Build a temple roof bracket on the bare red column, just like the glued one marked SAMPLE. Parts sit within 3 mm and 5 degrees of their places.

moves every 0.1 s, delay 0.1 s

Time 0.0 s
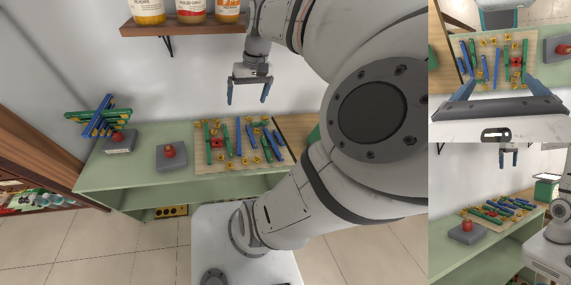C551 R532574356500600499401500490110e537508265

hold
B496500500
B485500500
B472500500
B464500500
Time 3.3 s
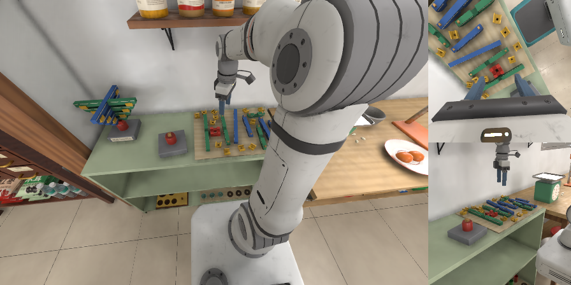C551 R515596375501600500465500406067e532510287

R487533513500481501500
R487538513501481500500
R487544514501481500500
R488548512500484500500
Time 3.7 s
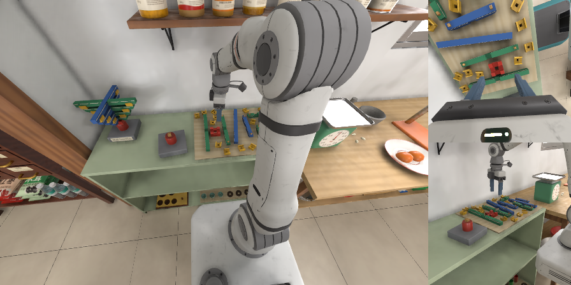C551 R510611380500600500492500400067e529513297

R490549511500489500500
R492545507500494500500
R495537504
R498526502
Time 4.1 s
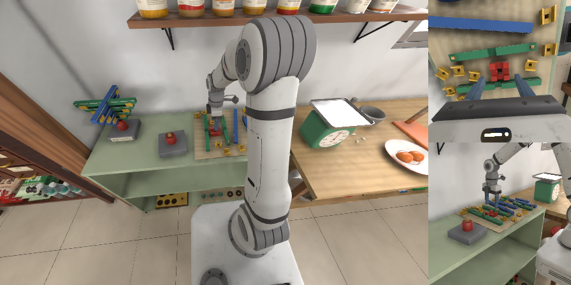C551 R506630384500600499507499400067e525518309

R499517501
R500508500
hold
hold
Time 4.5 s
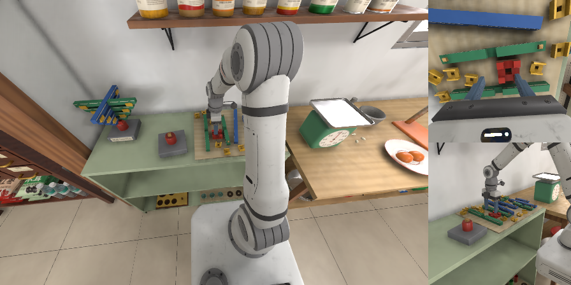C551 R506636385500600500506499400067e524521314

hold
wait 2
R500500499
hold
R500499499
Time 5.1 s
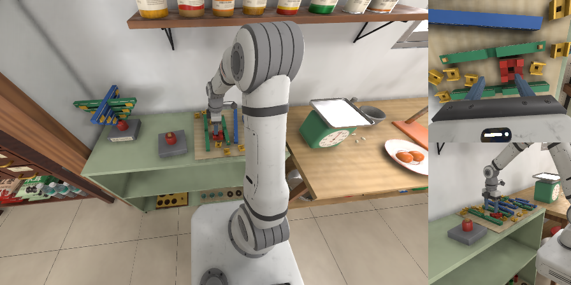C551 R506636384500600500506500400067e524521314

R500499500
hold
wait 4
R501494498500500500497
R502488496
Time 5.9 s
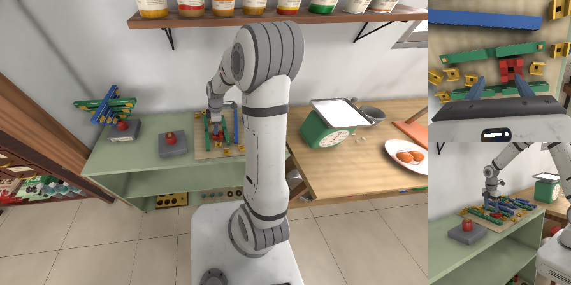C551 R506636385500600500506500400067e524521314

R504487491
R507492487
R508500486500499500500
R507508487
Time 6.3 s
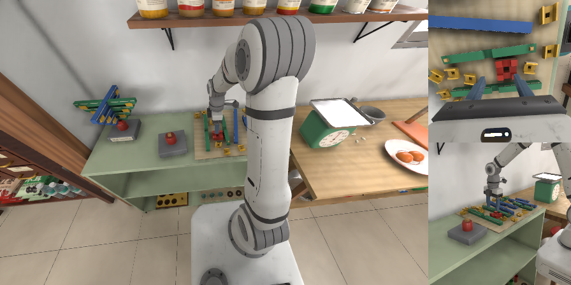C551 R507632381500600500506500400064e526518309

R504511492
R502510497
hold
R500502500
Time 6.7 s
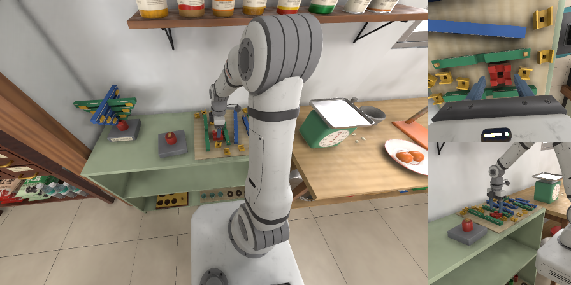C551 R509636378500600500507500400064e526518308

hold
hold
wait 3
R498509500
R497517500
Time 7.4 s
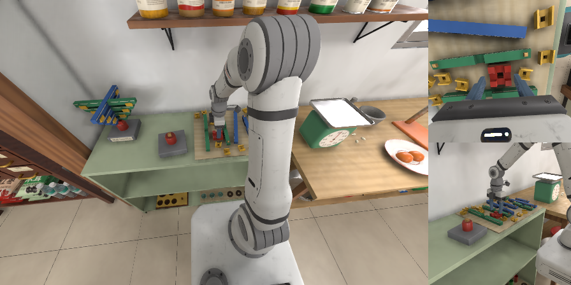C551 R509636378500600500507500400064e526518309

R497519500
R499514500
R500508499
hold
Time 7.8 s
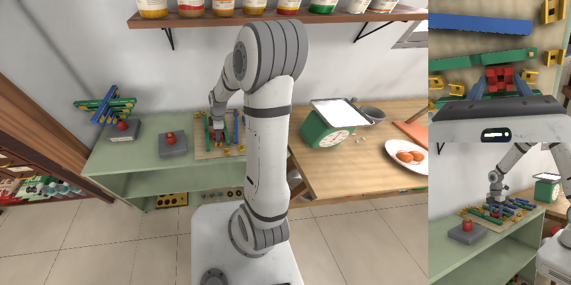C551 R508643378500600500507500400064e525520313

hold
R500499500501500500460
R500499500501500500460
R500500499500500500460
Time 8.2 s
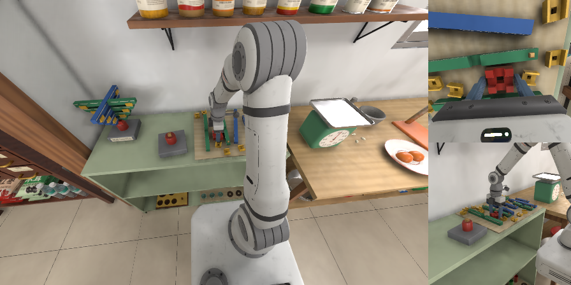C551 R508644378500600500507500400064e525520313

hold
R500500500500500500460
R500500500500500500490
R500500500500500500490
R500500500500500500490
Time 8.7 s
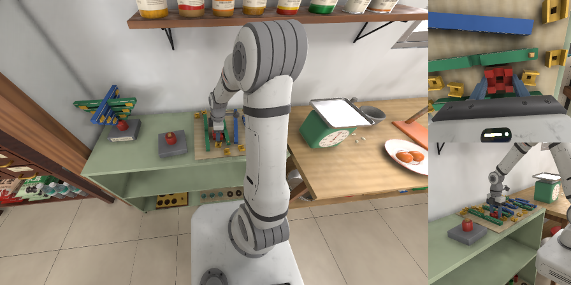C551 R508643378500600501507501400053e525520313

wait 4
R500492500
R499482500
R493470498500499500500
R485463497500498500500
R472462494500497500500
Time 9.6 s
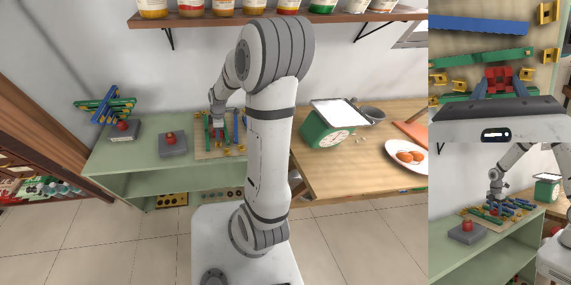C551 R507637377500600501508501400053e525518309

R461465491499497500500
R453471490499497501500
R451476490500496501500
R449480489500496501500
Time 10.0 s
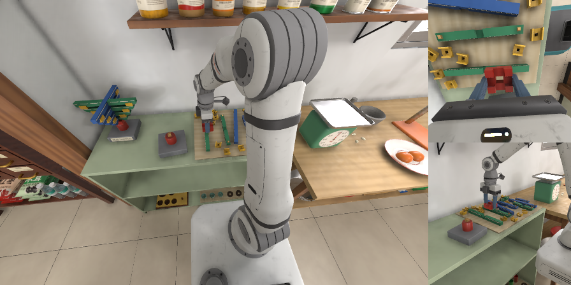C551 R493622374500600500512500401053e522515301

R448483488500496500500
R447487488499496500500
R447488489499496501500
R447491489500497501500
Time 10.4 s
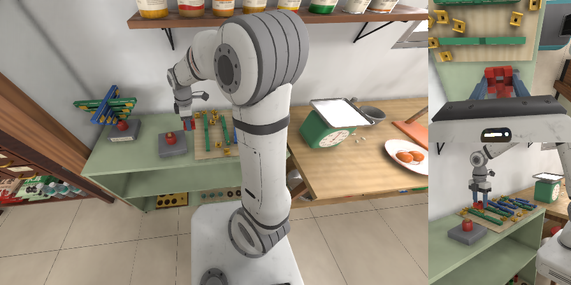C551 R471615370501600500518500402053e516516299

R449493489500497501500
R456497490500497501500
R465499492
R476502494500499500500
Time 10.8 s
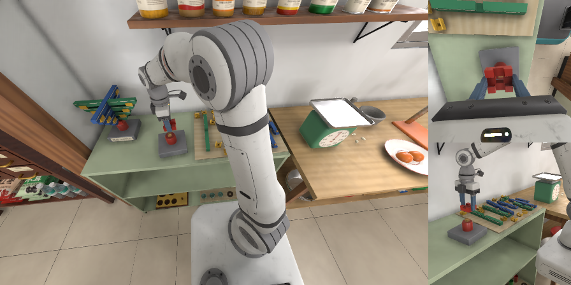C551 R451612366500600500522500402053e507519301

R485504496
hold
R498501500
hold
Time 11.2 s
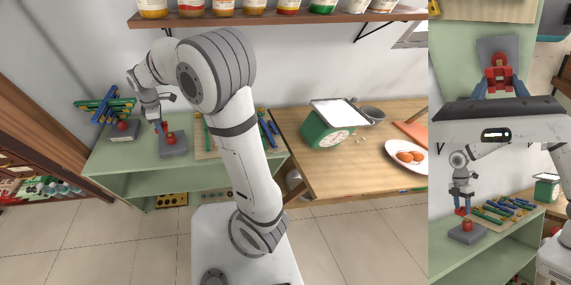C551 R444613364500600500523500403053e503521302

hold
hold
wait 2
R507504501
R513509502
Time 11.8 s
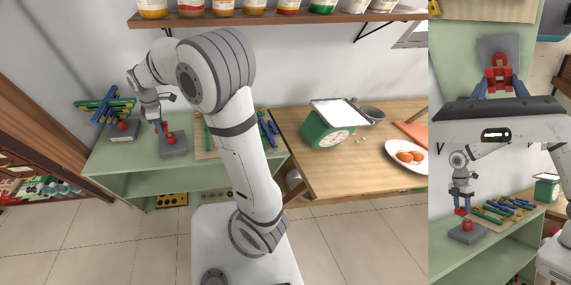C551 R444614364500600500523500403053e503521302

R514512502
R511513501
R507511501
R504509501
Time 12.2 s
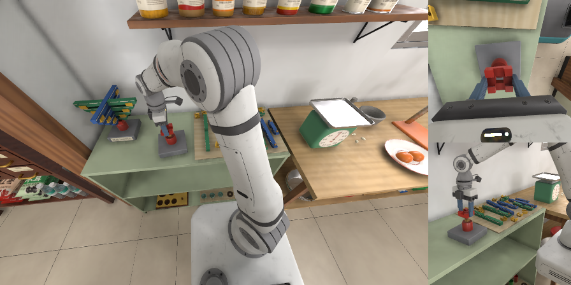C551 R449619365500600500523500403053e505520302

R501507500
R500507500
R500505500
R500504500
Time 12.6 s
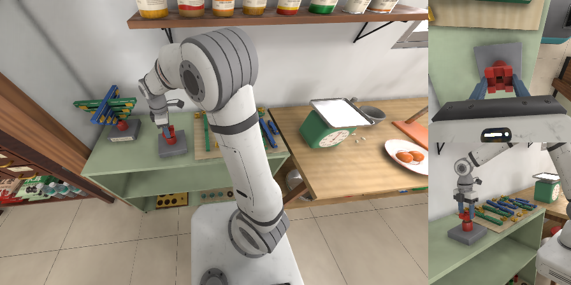C551 R449622365500600500523500403053e504521303

R500505499
R500506499
R500507500
R500506500
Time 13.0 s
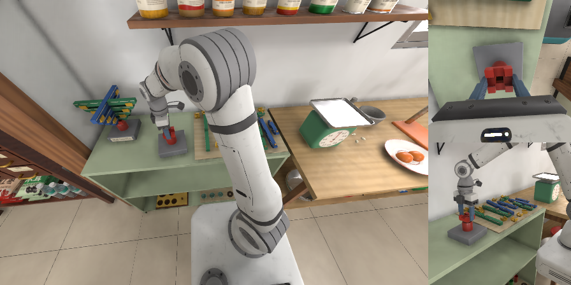C551 R449624365500600500523500403053e504521304

hold
R500501500
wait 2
R501500500500500500510
hold
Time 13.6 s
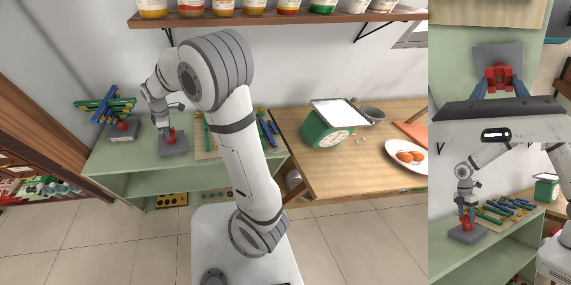C551 R449625365500600500523500403053e503522304

hold
hold
hold
hold
R500492499
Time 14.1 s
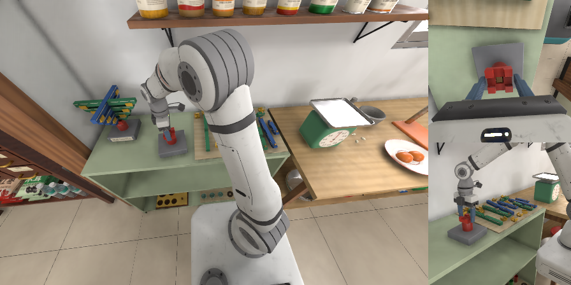C551 R449625365500600500523500403063e503522304

R501485500
R507481504
R517483509500500500469
R531487515
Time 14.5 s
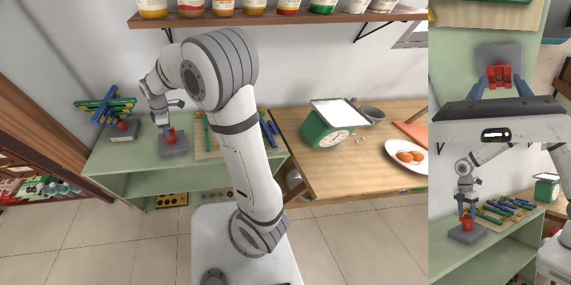C551 R450621366500600500523500403063e505520303

R542491520500501500500
R548493524
R551496524
R552499524
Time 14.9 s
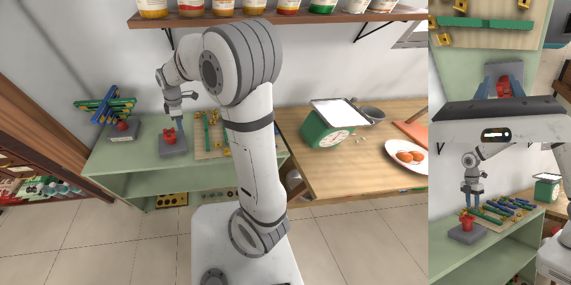C551 R466616373499600500522500403037e512518303

R552500525
R551501525500501499500
R551502525
R551503525
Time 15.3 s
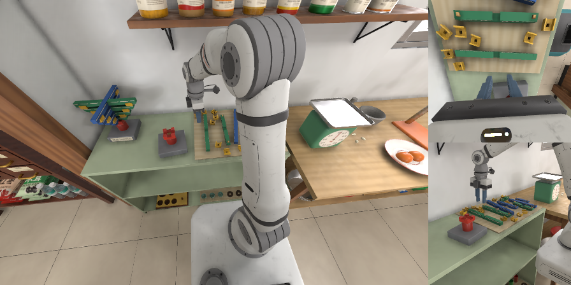C551 R487616383499600500522500402032e520518306

R551504525
R551505525
R551506525501501499500
R551507525
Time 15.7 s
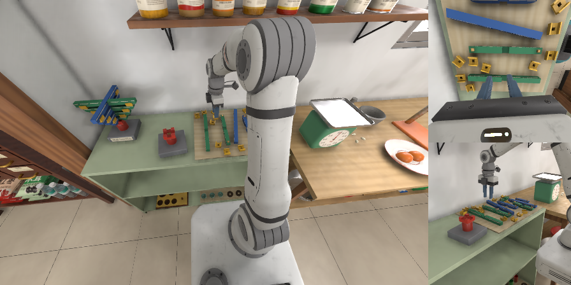C551 R509618393499600500521500402032e527519312

R551508524
R551509524500501500500
R550510524
R550511524
